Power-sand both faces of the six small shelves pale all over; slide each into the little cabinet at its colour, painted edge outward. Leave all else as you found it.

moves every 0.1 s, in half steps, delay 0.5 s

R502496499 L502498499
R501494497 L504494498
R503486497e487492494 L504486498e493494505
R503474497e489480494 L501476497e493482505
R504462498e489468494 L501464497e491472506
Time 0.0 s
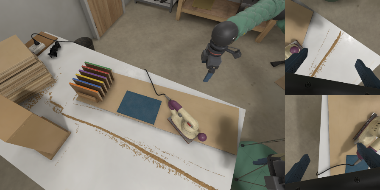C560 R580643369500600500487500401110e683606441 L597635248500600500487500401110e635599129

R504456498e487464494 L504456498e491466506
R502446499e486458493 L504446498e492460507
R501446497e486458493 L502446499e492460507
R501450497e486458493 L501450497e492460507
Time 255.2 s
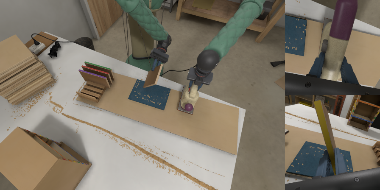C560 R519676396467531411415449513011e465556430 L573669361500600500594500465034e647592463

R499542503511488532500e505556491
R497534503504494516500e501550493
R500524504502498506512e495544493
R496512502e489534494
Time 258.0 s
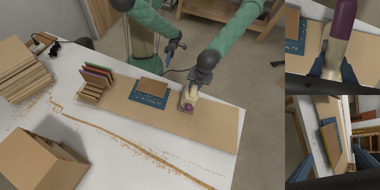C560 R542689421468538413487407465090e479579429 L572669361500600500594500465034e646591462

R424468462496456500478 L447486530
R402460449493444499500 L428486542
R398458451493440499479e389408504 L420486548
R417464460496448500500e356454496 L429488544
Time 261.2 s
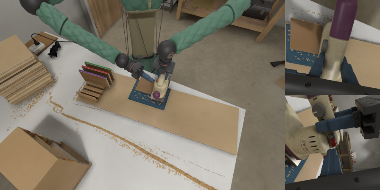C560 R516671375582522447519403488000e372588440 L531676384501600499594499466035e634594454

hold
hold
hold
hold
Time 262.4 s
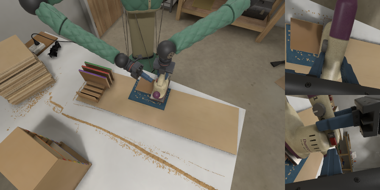C560 R515671375582522447519403488000e371588441 L531676385501600499594499466035e634594454

hold
hold
hold
hold
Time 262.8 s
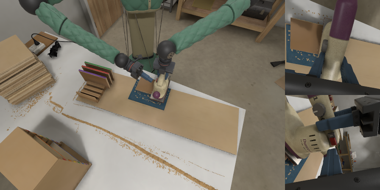C560 R515671375582522447519403488000e371588441 L531676385501600499594499466035e634594454

hold
hold
hold
hold
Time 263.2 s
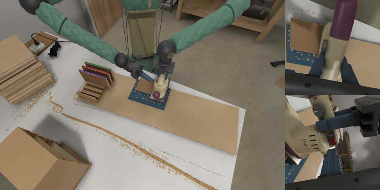C560 R515671375582522447519403488000e371588441 L531676385501600499594499466035e634594454

hold
hold
R503496503
hold
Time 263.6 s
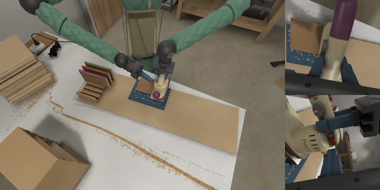C560 R515671375582522447519403488000e371588441 L531676385501600499594499466035e634594454

R503498503
hold
hold
hold
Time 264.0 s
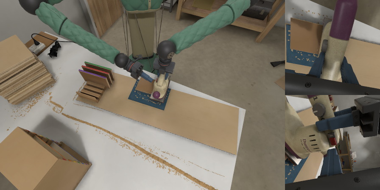C560 R515671375582522447519403488000e372588440 L531676385501600499594499466035e634594454

hold
hold
hold
R499496503 L500510506
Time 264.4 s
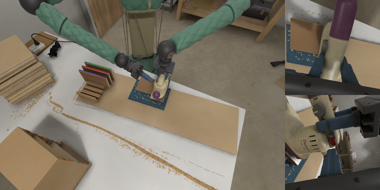C560 R516671375582522447519403488000e372588440 L531676385501600499594499466035e634594454

R496496506 L499510507
R492496507 L495510509
R491496506 L490510508
R491496506 L489510511
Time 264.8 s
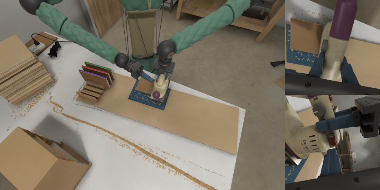C560 R516671375582522447519403488000e372588440 L531676385501600499594499466035e634594454

R491498506 L490510508
R490498508 L489510511
R492496507 L489510511
R491496506 L491510510
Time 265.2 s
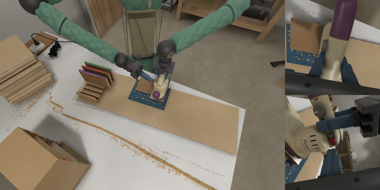C560 R515671376582522447519403488000e370588441 L531676385500600499594499466035e634594453

R491496506 L491510510
R491498506 L491510510
R491496506 L489510511
R492496507 L490508508
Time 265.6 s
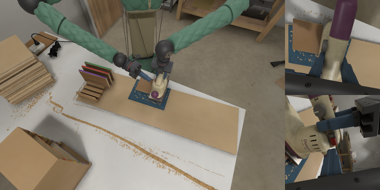C560 R512671377582522447519403488000e368588442 L528676386501600499594499465035e633595452

R492496507 L487510512
R492498507 L489510511
R491498506 L489510511
R491496506 L489510511
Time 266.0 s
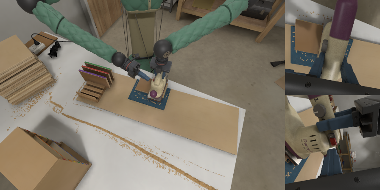C560 R510671377582522447519403488000e366589444 L527676386501600499594499465035e632595452

R492496507e496512502 L487510512
R492496507e498512501 L489510511
R491498506e496512502 L490508508
R491498506e496512502 L489510511
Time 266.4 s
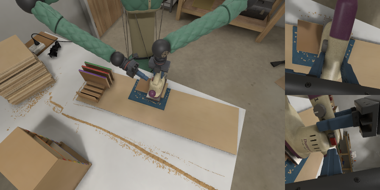C560 R509671378582522447519403488000e365589445 L525676387501600499594499465035e631595451

R491496506e496512502 L489510511
R492496507e498512501 L489510511
R492498507e498512501 L491510510
R493498505e498516501 L489510511
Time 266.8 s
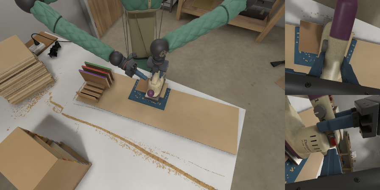C560 R507671379582522447519403488000e363589446 L523676387501600499594499465035e630595451

R493498505e498516501 L491510510
R492496507e491522506 L489510511
R492496507e488528507 L491510510e488518492
R492496507e486534508 L491510510e487516488
